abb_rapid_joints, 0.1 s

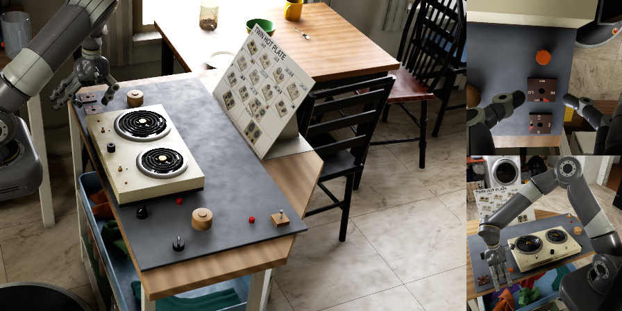R joints -2 46 56 109 -62 62 -113, 418 363 909, -4 0 -100, -100 6 4, 60, tips 0 -43 168, 30 125 157, 0 41 170, -30 125 157. Torso joints 763. Base. Camera -41 -1405 2050, 40 70 -59, 89 -45 8
MoveAbsJ [-1.8,45.8,55.6,108.7,-61.7,62.0,-113.4], vmax, fine, tool0;
g_MoveTo 60.5;
Set_thumb [0.0,-43.1,167.7];
Set_index [30.3,124.6,157.1];
Set_middle [0.0,40.6,169.9];
Set_ring [-30.3,124.5,156.9];
Set_torso [763.4];
Set_base [0.0,0.0,0.0];

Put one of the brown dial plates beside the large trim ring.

MoveAbsJ [-1.8,46.3,55.6,108.5,-61.7,61.9,-113.6], vmax, fine, tool0;
g_MoveTo 61.1;
Set_thumb [0.0,-43.0,168.2];
Set_index [30.3,124.9,156.9];
Set_middle [0.0,41.0,170.0];
Set_ring [-30.3,124.5,157.3];
